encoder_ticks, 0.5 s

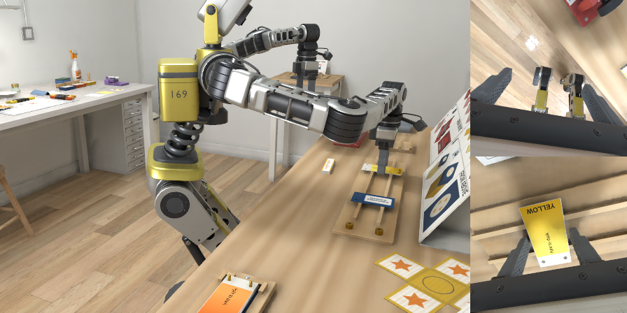R joints 74 41 -73 88 -103 95 -101, 496 -213 28, 0 0 -100, -55 -83 0, 63. L joints 104 44 -87 115 -75 97 -108, 375 150 167, 0 0 -100, 0 -100 0, 110. Torso joints 323. Base. Camera -98 -1232 435, 15 93 -33, 99 -16 1
2885,2513,1214,3054,880,3134,897,63,3235,2551,1060,3359,1195,3156,823,110,323,0,0,2048

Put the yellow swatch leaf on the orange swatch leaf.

2883,2513,1214,3054,878,3131,896,51,3235,2550,1060,3359,1194,3156,823,110,323,0,0,2048
